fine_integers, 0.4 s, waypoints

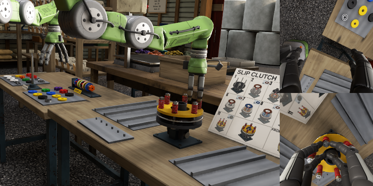R 596 -372 990, 0 0 -100, -91 -41 0, 16, tips 19 -16 147, 18 16 147, -18 7 147, -18 -7 147. L 622 416 1036, 1 0 -100, 100 9 1, 126, tips 19 74 147, 18 -74 147, -18 -74 146, -18 74 147. Base. Camera -482 -799 1250, 83 52 -22, 54 -84 6
59556,-37167,99038,-26314,17105,-47,1553,1872,-1574,14701,1842,1579,14698,-1842,669,14714,-1842,-676,14710,62198,41560,103616,21187,23137,63,12610,1855,7355,14680,1842,-7411,14684,-1842,-7443,14636,-1842,7405,14671,0,0,0

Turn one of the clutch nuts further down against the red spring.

60998,-37194,99038,-17630,25997,-31,0,1869,1936,12575,1842,-2919,11470,-1842,-3498,11185,-1842,3491,11181,62229,41618,103562,21187,23135,55,12610,1830,7284,14756,1842,-7343,14697,-1842,-7544,14638,-1842,7558,14605,62,33,1
